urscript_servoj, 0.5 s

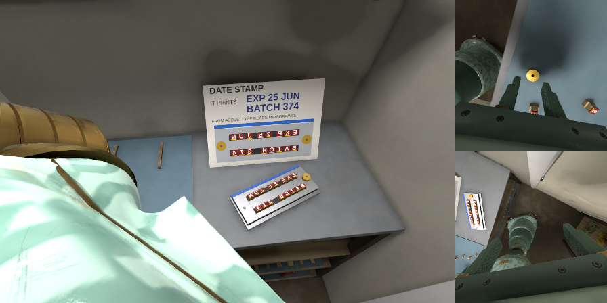R joints 142 42 -119 95 -94 115 -172, 425 -243 568, 3 0 -100, -1 -100 0, 110. L joints -44 -4 60 115 70 -104 128, -34 486 70, 0 -1 -100, 50 87 -1, 38. Torso joints 488. Base. Head 46 51. Camera 79 55 701, 44 46 -77, 72 -70 0
servoj([2.4822, 0.7298, -2.0710, 1.6612, -1.6321, 2.0124, -3.0065]) # right
rq_move(0) # right
servoj([-0.7690, -0.0754, 1.0533, 2.0067, 1.2180, -1.8228, 2.2298]) # left
rq_move(167) # left
set_torso([0.488])
set_base([0.000, 0.000, 0.0000])
set_head([0.8020, 0.8852])

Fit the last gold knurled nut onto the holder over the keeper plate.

servoj([-0.7271, -0.0729, 1.0280, 1.9132, 1.1344, -1.7350, 2.1475]) # left
